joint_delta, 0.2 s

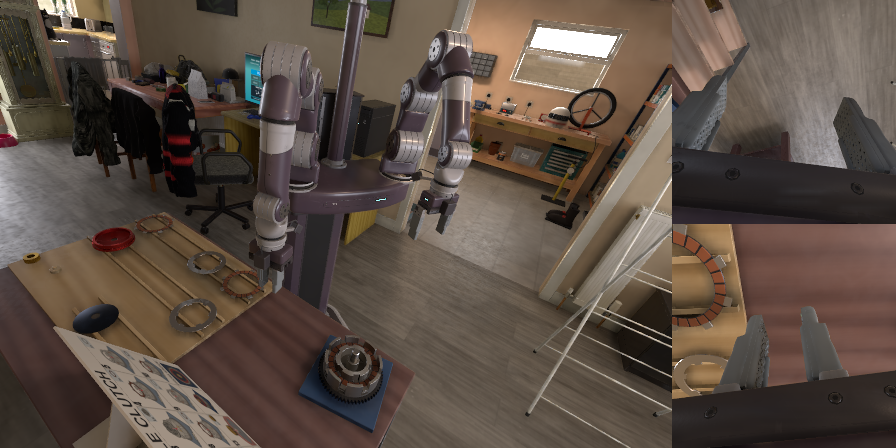R joints 34 9 52 113 20 5 -1, 269 -321 107, 3 2 -100, 80 61 3, 30. L joints -16 2 26 120 0 32 16, 333 108 238, 0 0 -100, 0 100 0, 94. Torso joints 790. Base. Camera 841 -518 665, -73 46 -51, 45 88 15

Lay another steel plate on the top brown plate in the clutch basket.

R596438586485485493424500 L500500500500499500502500 B500500500
